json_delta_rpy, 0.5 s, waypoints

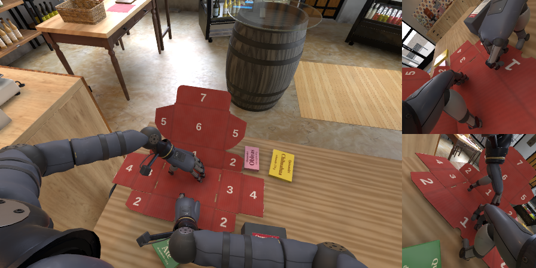R 303 156 805, 9 4 -99, 92 38 10, 32, tips 17 15 108, 16 78 107, 6 44 74, -10 40 66, -21 40 59. L 438 204 815, 4 -2 -100, -13 99 -3, 96, tips 13 10 122, 21 -106 124, 2 -107 125, -13 -107 122, -28 -104 102. Base. Head 20 50. Camera 115 25 1494, 61 22 -76, 34 -94 0

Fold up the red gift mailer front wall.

{"right": {"position": {"x": 21.7, "y": 2.0, "z": 29.5}, "rotation": {"roll": 0.0, "pitch": -0.5, "yaw": -0.2}, "grip": 0.23, "thumb": {"thumb_x": -3.7, "thumb_y": 7.8, "thumb_z": -5.3}, "index": {"index_x": -0.3, "index_y": 0.0, "index_z": -0.1}, "ring": {"ring_x": 0.4, "ring_y": 0.1, "ring_z": -0.6}, "little": {"little_x": 0.8, "little_y": 0.0, "little_z": 0.0}}, "left": {"position": {"x": -6.9, "y": 2.6, "z": -22.9}, "rotation": {"roll": 2.6, "pitch": 2.4, "yaw": -0.5}, "grip": 0.92, "thumb": {"thumb_x": 7.5, "thumb_y": -2.7, "thumb_z": 1.0}, "index": {"index_x": -0.4, "index_y": -0.6, "index_z": -0.1}, "middle": {"middle_x": 4.6, "middle_y": 0.3, "middle_z": 1.9}, "ring": {"ring_x": 0.1, "ring_y": 0.0, "ring_z": 0.0}}, "base": {"forward": 0.3, "left": 0.0, "turn_left": 0.0}}
